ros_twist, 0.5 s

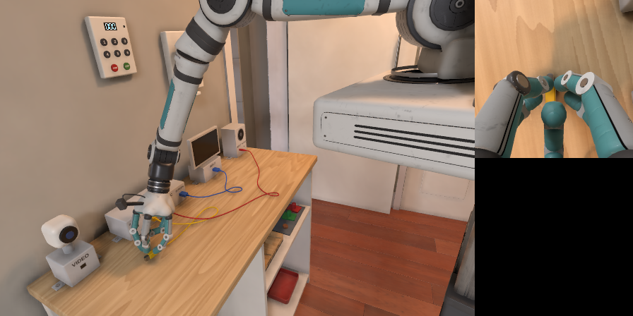R 559 360 31, -11 44 -89, 62 -67 -41, 22, tips 0 -14 146, 14 -5 147, 12 17 146, 13 -17 94, -21 -7 147. Base. Camera -38 570 512, 67 -63 -39, -71 -70 -9

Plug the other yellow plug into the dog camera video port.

twist: {linear: {x: 0.006, y: -0.022, z: 0.002}, angular: {x: -0.22, y: 0.18, z: 0.08}}
gripper: {position: 0.022}
thumb: {thumb_x: 0.000, thumb_y: 0.000, thumb_z: 0.000}
index: {index_x: 0.000, index_y: 0.000, index_z: 0.000}
middle: {middle_x: 0.000, middle_y: 0.000, middle_z: 0.000}
ring: {ring_x: 0.000, ring_y: 0.000, ring_z: 0.000}
little: {little_x: 0.000, little_y: 0.000, little_z: 0.000}
cmd_vel: {linear: {x: 0.000, y: 0.000}, angular: {z: 0.000}}
